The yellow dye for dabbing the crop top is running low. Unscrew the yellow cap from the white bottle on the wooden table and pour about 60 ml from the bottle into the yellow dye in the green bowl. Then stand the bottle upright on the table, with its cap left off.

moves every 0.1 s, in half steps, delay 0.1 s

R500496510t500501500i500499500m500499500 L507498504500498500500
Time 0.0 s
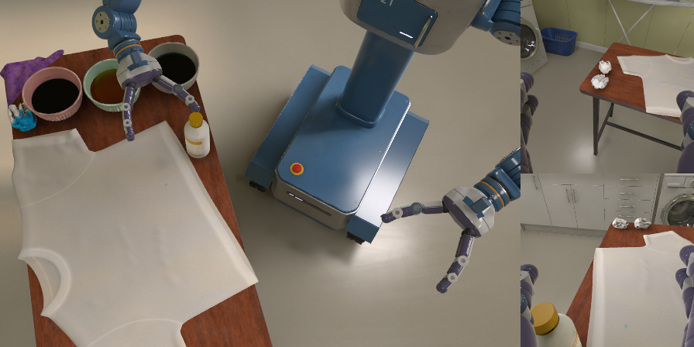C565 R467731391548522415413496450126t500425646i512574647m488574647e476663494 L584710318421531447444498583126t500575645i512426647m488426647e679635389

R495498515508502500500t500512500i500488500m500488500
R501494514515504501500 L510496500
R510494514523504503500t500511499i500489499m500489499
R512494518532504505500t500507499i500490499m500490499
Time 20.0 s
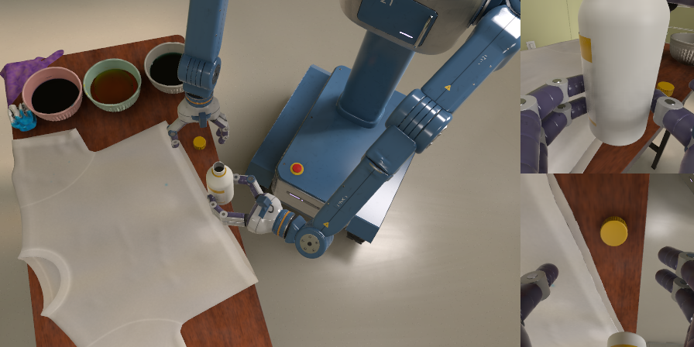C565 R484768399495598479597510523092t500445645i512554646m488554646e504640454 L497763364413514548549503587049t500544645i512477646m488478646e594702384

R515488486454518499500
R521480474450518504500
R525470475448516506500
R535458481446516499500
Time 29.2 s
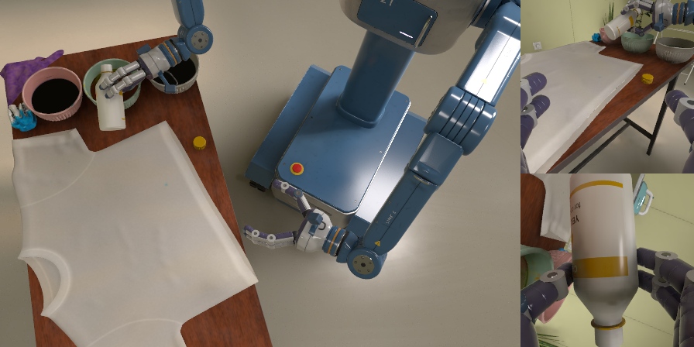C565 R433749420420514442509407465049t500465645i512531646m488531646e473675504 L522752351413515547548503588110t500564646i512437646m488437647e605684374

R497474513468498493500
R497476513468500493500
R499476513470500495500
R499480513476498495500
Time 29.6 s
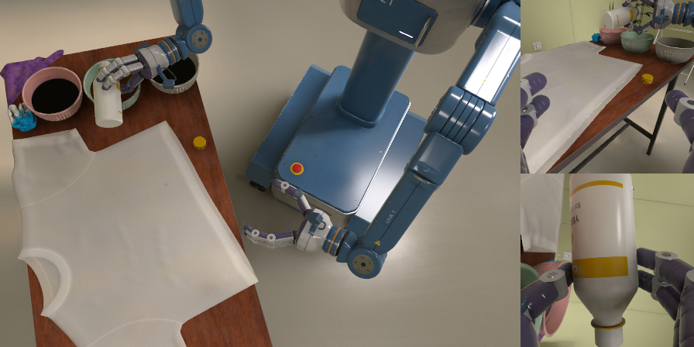C565 R433745420421503439505401488049t500465645i512531646m488531646e473676504 L522752351413515547548503588110t500564646i512437646m488437647e605684374

R499484513483498496500
R497488515489500498500
hold
hold
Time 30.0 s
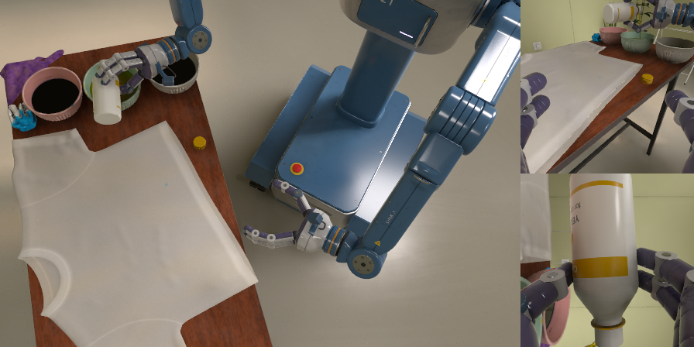C565 R432744421421499438504400497049t500465645i512531646m488531646e472677504 L522752351413515547548504588110t500564646i512437646m488437647e605684374

hold
hold
hold
R500492510498500499500
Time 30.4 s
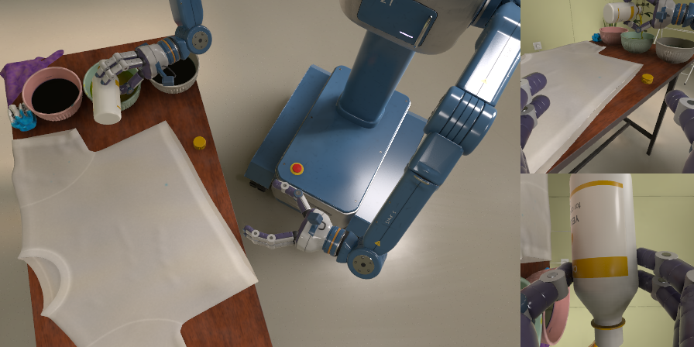C565 R432744421421499439504400497049t500465645i512531646m488531646e472677504 L522752351413515547548503588110t500564646i512437646m488437647e605684374

R500490510494500499500
hold
hold
hold
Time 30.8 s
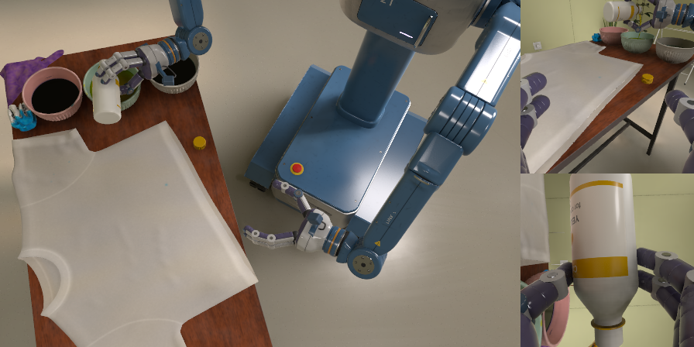C565 R432743420421497439504400500049t500465645i512531646m488531646e472676503 L522752351413515547548503588110t500564646i512437646m488437647e605684374

hold
hold
hold
hold
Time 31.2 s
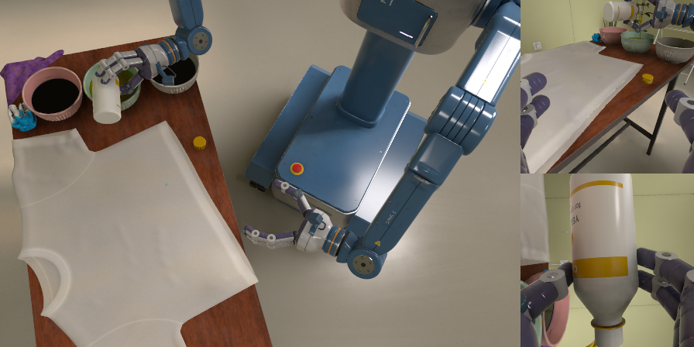C565 R432743421421497439504400500049t500465645i512531646m488531646e472676503 L522752351413515547548503588110t500564646i512437646m488437647e605684374

hold
hold
hold
hold
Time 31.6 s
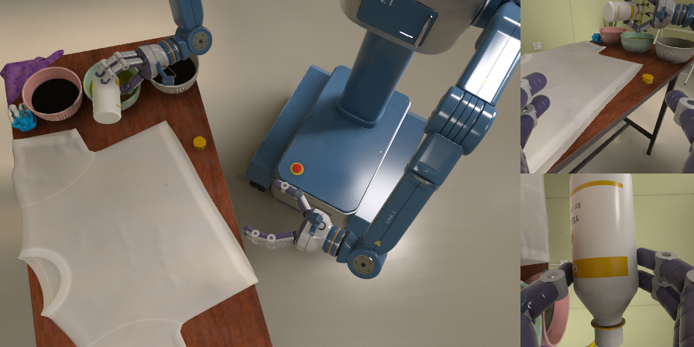C565 R433743421421497439504400500049t500465645i512531646m488531646e472676503 L522752351413515547548503588110t500564646i512437646m488437647e605684374

hold
hold
hold
hold
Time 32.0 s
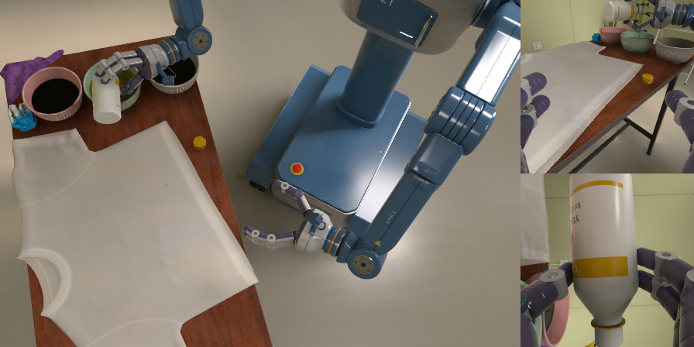C565 R433743421421497439504400500049t500465645i512531646m488531646e472676503 L522752351413515547548503588110t500564646i512437646m488437647e605684374

hold
hold
hold
R498494511502500500500
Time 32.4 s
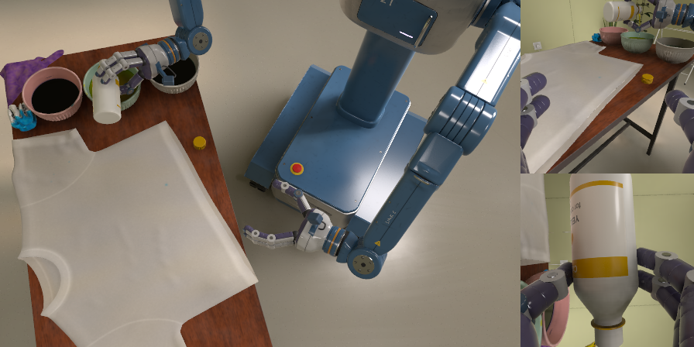C565 R432743421421497439504400500049t500465645i512531646m488531646e472676503 L522752351413515547548503588110t500564646i512437646m488437647e605684374

R498500511513500501500
R498504511523500503500
R498508511532500505500
R501510512534500506500
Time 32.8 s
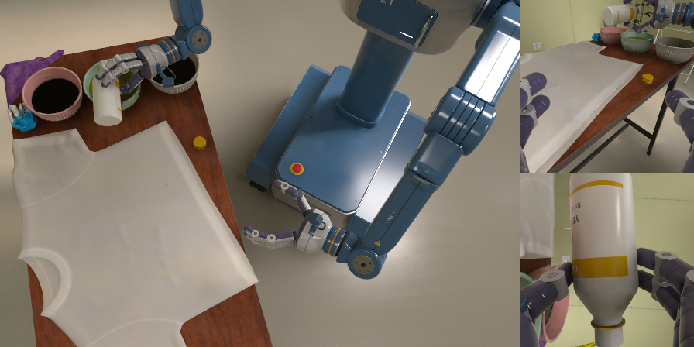C565 R432746420421505439506401485049t500465645i512531646m488531646e473677506 L522752351413515547548503588110t500564646i512437646m488437647e605684374

R498510511536500506500
R498510509536500506500
R496506507536500506500
R495506503536500506500
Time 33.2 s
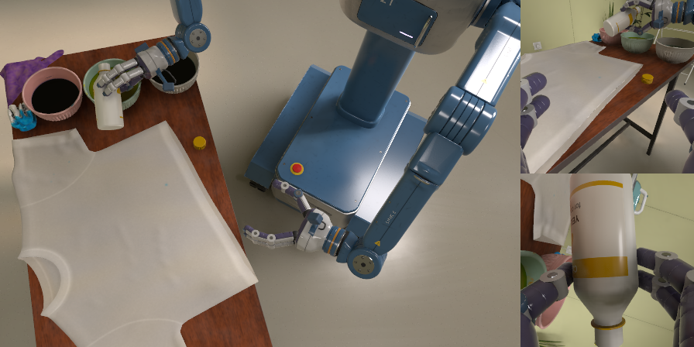C565 R432750420421517442510409460049t500465645i512531646m488531646e473675506 L522752351413515547548503588110t500564646i512437646m488437647e605684374

R494504501536500506500
R493504498536500506500
R491502496536500506500
R490502494536500506500
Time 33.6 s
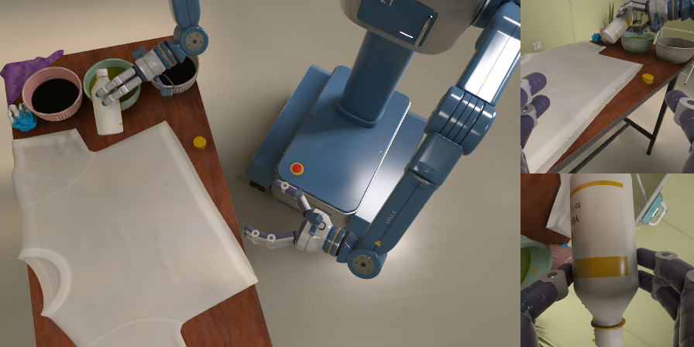C565 R430752417420529448514424437049t500465645i512531646m488531646e474668497 L522752351413515547548503588110t500564646i512437646m488437647e605684374

R490502494534500504500
R490502492536500506500
R490502494536500506500
R490500494536502506500
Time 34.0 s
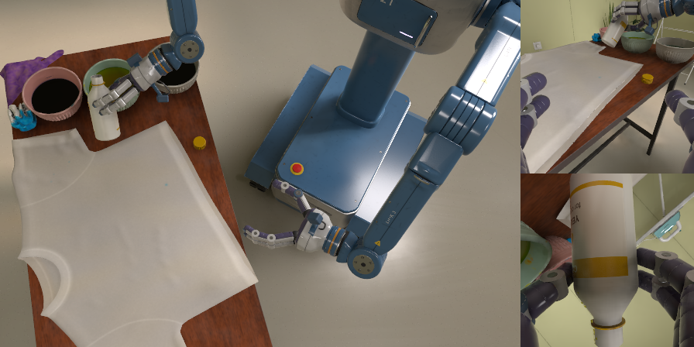C565 R428754414418538456517444419049t500465645i512531646m488531646e477661485 L522752351413515547548503588110t500564646i512437646m488437647e605684374

R491500496536502506500
R491498496536500506500
R491498496536500506500
R489498497534500506500
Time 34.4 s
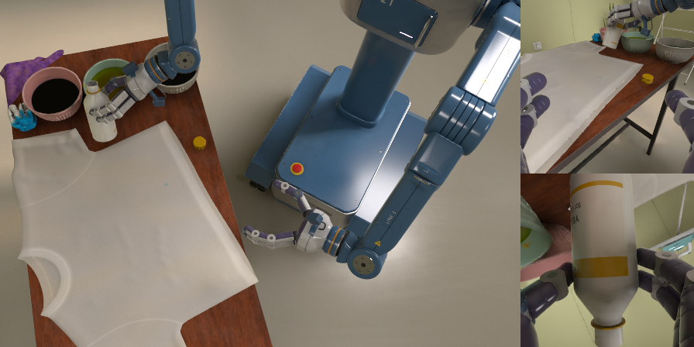C565 R426755412416545468519469407049t500465645i512531646m488531646e482656472 L522752351413515547548504588110t500564646i512437646m488437647e605684374

R489498498534500506500
R490498500534500506500
R492508500530502505500
R494520501523502503500
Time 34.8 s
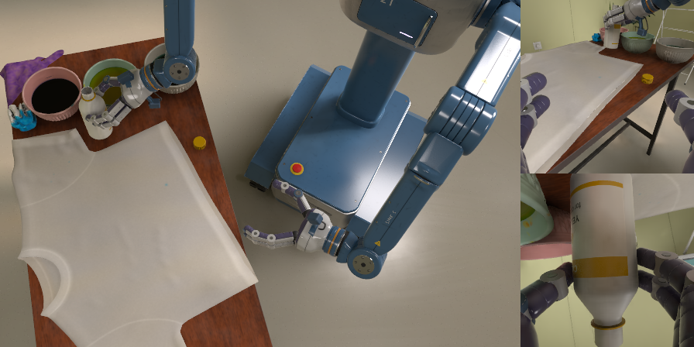C565 R424756411415548480519493402049t500465645i512531646m488531646e487655463 L522752351413515547548504588110t500564646i512437646m488437647e605684374

R497522503513500503500
R499520506
R500516508
R500510508
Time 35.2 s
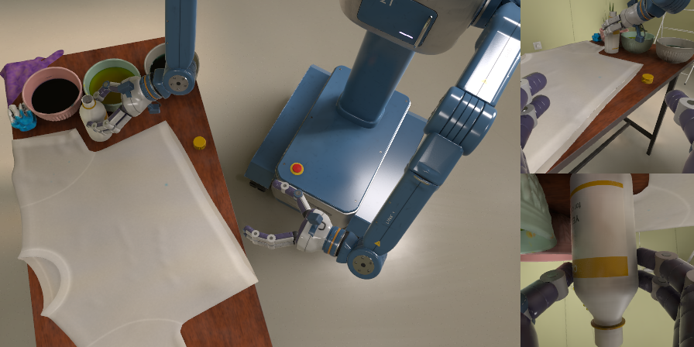C565 R423761411414548482520499402049t500465645i512531646m488531646e488659458 L522752351413515547548503588110t500564646i512437646m488437647e605684374

hold
R501500506
hold
hold
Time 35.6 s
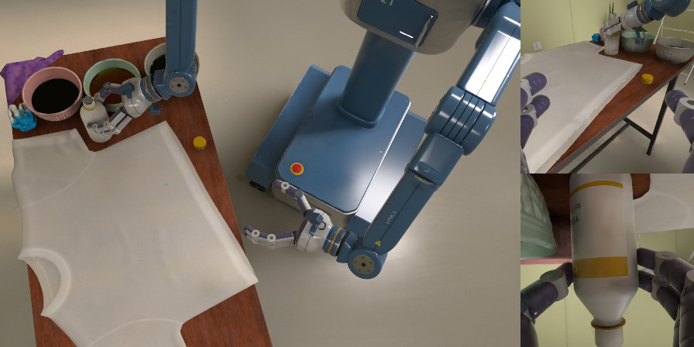C565 R423762411414548482520499402049t500465645i512531646m488531646e488659457 L522752351413515547548504588110t500564646i512437646m488437647e605684374

R499500506502500500500t500517496i500486497m500487497
R499500506502498500500t500499500i500499500m500499500
Rt500498500i500502500m500502500
Rt500496500i500504500m500504500
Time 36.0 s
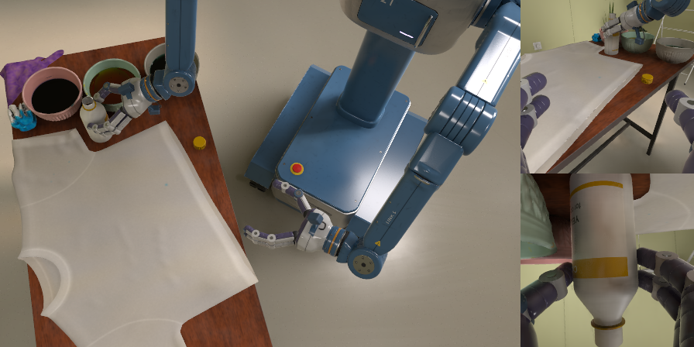C565 R423762411414548482521499402052t500463645i512532647m488532646e488659457 L522752351413515547548503588110t500564646i512437646m488437647e605684374

Rt500491500i500512500m500512500
Rt500477500i500526499m500527499
R504494507500502500500t500480500i500523500m500524500
R510490508t500487500i500515500m500516500
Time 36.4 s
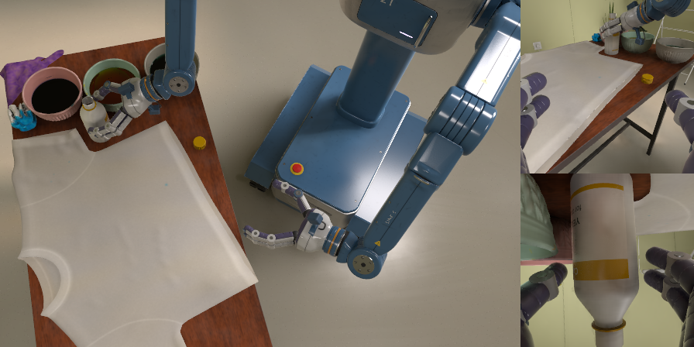C565 R424762411414548482520499402092t500444645i512553647m488553647e488659457 L522752351413515547548503588110t500564646i512437646m488437647e605684374

R518486508500502500500m500505500
R525484510i500501500
R534478512
R543472514
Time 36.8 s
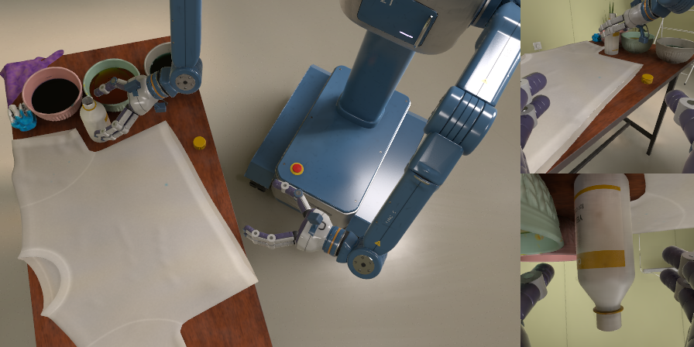C565 R429759412414548482520499402100t500441645i512558647m488558647e489655458 L522752351413515547548503588110t500564646i512437646m488437647e605684374

R556466517
R564462519
R558466519
R541474515
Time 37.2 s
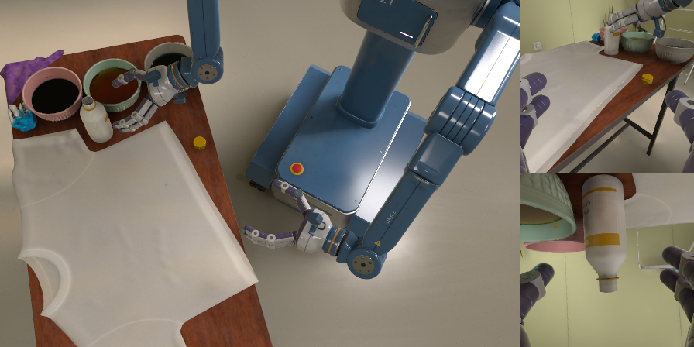C565 R441752414414548482520499402100t500441645i512558647m488558647e495647458 L522752351413515547548504588110t500564646i512437646m488437647e605684374

R521486511
hold
R499498504
hold
